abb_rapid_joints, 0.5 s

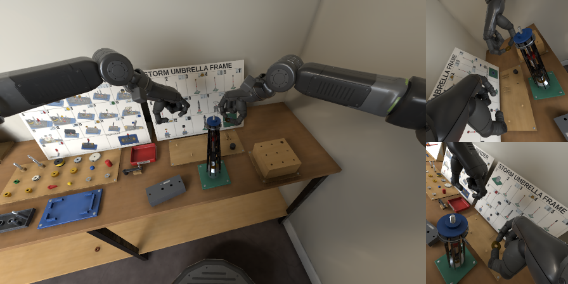R joints 102 35 -98 90 100 -47 19, 541 -39 216, -17 21 -96, 77 64 1, 7, tips 18 31 107, 18 61 109, 7 44 64, -10 42 57, -21 41 52. L joints 106 46 -100 94 104 -51 -10, 537 139 222, 0 -1 -100, -57 82 -1, 20, tips 16 -22 106, 17 -71 108, 6 -43 74, -10 -40 66, -22 -39 59. Torso joints 255. Base. Head 1 44. Camera 112 2 592, 67 1 -75, 2 -100 0
T_ROB_R: MoveAbsJ [101.7,34.8,-97.7,90.1,99.7,-46.6,19.0], vmax, fine, tool0;
T_ROB_R: g_MoveTo 7.0;
T_ROB_R: Set_thumb [18.3,30.7,106.7];
T_ROB_R: Set_index [18.0,61.5,108.6];
T_ROB_R: Set_middle [6.6,44.1,64.5];
T_ROB_R: Set_ring [-10.0,42.4,57.4];
T_ROB_R: Set_little [-21.3,40.9,52.1];
T_ROB_L: MoveAbsJ [105.8,45.7,-100.2,94.3,103.8,-50.7,-9.8], vmax, fine, tool0;
T_ROB_L: g_MoveTo 20.2;
T_ROB_L: Set_thumb [16.4,-22.2,106.3];
T_ROB_L: Set_index [16.9,-71.4,107.7];
T_ROB_L: Set_middle [6.3,-43.5,74.0];
T_ROB_L: Set_ring [-9.8,-40.1,65.8];
T_ROB_L: Set_little [-21.6,-39.1,59.4];
Set_torso [254.7];
Set_base [0.0,0.0,0.0];
Set_head [1.1,43.9];

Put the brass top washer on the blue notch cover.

T_ROB_R: MoveAbsJ [111.0,35.6,-94.0,96.5,102.9,-54.3,27.0], vmax, fine, tool0;
T_ROB_R: g_MoveTo 0.0;
T_ROB_R: Set_thumb [17.8,33.8,105.4];
T_ROB_R: Set_index [18.9,56.9,106.2];
T_ROB_R: Set_middle [6.6,44.1,64.4];
T_ROB_R: Set_ring [-10.1,42.7,57.3];
T_ROB_R: Set_little [-20.8,40.9,52.1];
T_ROB_L: MoveAbsJ [105.6,45.7,-100.2,94.2,103.8,-50.5,-9.9], vmax, fine, tool0;
T_ROB_L: g_MoveTo 20.0;
T_ROB_L: Set_thumb [16.3,-21.6,105.9];
T_ROB_L: Set_index [17.0,-71.1,107.8];
T_ROB_L: Set_middle [6.3,-43.4,73.8];
T_ROB_L: Set_little [-21.3,-39.1,59.5];
Set_torso [256.5];
Set_base [0.1,0.1,0.0];
Set_head [1.0,43.8];
